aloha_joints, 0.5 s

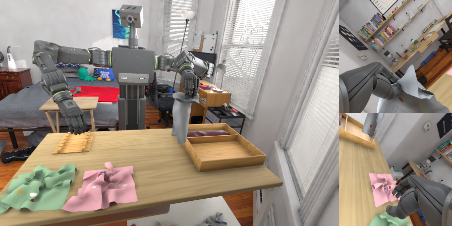R joints 102 49 -117 80 115 -34 -20, 629 -237 171, 5 4 -100, 77 64 7, 28, tips 13 19 104, 18 60 105, 3 60 105, -11 60 102, -23 62 92. L joints 87 46 -75 100 44 -65 55, 654 179 315, 37 -2 -93, -93 7 -37, 0, tips 13 -32 104, 18 -45 106, 5 -44 105, -11 -40 103, -23 -40 92. Torso joints 726. Base. Camera 1273 -71 499, -89 26 -37, 25 96 8
[1.517, 0.807, -1.315, 1.744, 0.764, -1.126, 0.962, 0.00, 0.013, -0.032, 0.104, 0.018, -0.045, 0.106, 0.005, -0.044, 0.105, -0.011, -0.040, 0.103, -0.023, -0.040, 0.092, 1.775, 0.853, -2.037, 1.404, 2.000, -0.600, -0.353, 0.35, 0.013, 0.019, 0.104, 0.018, 0.060, 0.105, 0.003, 0.060, 0.105, -0.011, 0.060, 0.102, -0.023, 0.062, 0.092, 0.726, 0.000, 0.000, 0.000]

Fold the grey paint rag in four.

[1.549, 0.785, -1.310, 1.677, 0.877, -1.179, 0.891, 0.00, 0.019, -0.071, 0.079, 0.016, -0.018, 0.092, 0.004, -0.032, 0.099, -0.011, -0.039, 0.102, -0.023, -0.040, 0.092, 1.776, 0.853, -2.036, 1.403, 2.001, -0.602, -0.353, 0.35, 0.012, 0.019, 0.104, 0.018, 0.059, 0.105, 0.003, 0.059, 0.105, -0.011, 0.060, 0.102, -0.023, 0.061, 0.092, 0.726, 0.000, 0.000, 0.000]
